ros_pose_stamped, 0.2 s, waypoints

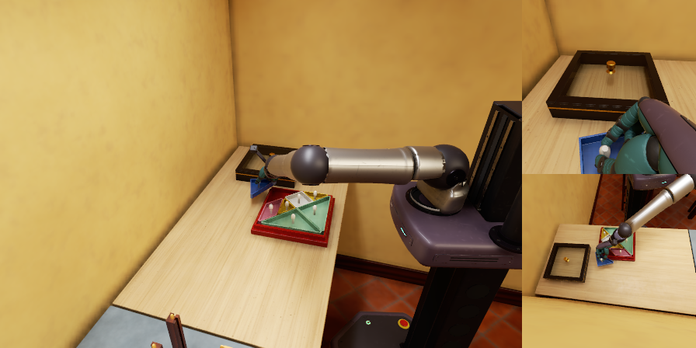R 564 -391 94, 53 -25 -81, -43 -90 0, 4, tips 15 32 124, 16 57 126, 7 45 63, -10 42 56, -22 41 51. Base. Camera 479 767 834, 6 -85 -52, -100 -6 -2
pose: {position: {x: 0.5638, y: -0.3906, z: 0.0945}, orientation: {x: 0.928, y: -0.213, z: 0.298, w: 0.067}}
gripper: {position: 0.0042}
thumb: {thumb_x: 0.0151, thumb_y: 0.0319, thumb_z: 0.1242}
index: {index_x: 0.0159, index_y: 0.0568, index_z: 0.1257}
middle: {middle_x: 0.0067, middle_y: 0.0453, middle_z: 0.0629}
ring: {ring_x: -0.0105, ring_y: 0.0422, ring_z: 0.0564}
little: {little_x: -0.0218, little_y: 0.0414, little_z: 0.0513}
base: {forward: 0.0000, left: 0.0000, turn_left: 0.000}

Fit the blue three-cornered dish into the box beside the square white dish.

pose: {position: {x: 0.5027, y: -0.3746, z: 0.1025}, orientation: {x: 0.900, y: -0.309, z: 0.291, w: 0.102}}
gripper: {position: 0.0000}
thumb: {thumb_x: 0.0166, thumb_y: 0.0410, thumb_z: 0.1216}
index: {index_x: 0.0173, index_y: 0.0479, index_z: 0.1226}
middle: {middle_x: 0.0067, middle_y: 0.0454, middle_z: 0.0629}
ring: {ring_x: -0.0107, ring_y: 0.0423, ring_z: 0.0560}
little: {little_x: -0.0214, little_y: 0.0413, little_z: 0.0515}
base: {forward: -0.0001, left: -0.0002, turn_left: 0.000}
